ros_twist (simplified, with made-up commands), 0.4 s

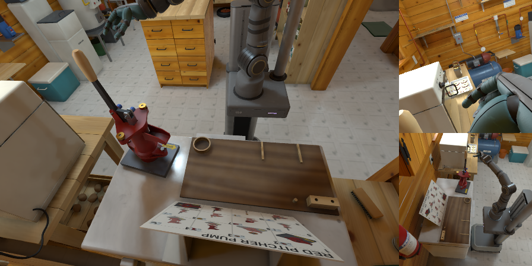R 317 -437 500, 76 -46 -46, -52 -85 -1, 30, tips 13 10 104, 13 68 105, 5 37 63. Base. Camera 846 -90 722, -61 -15 -78, -13 99 -9

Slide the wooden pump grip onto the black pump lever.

finished: true
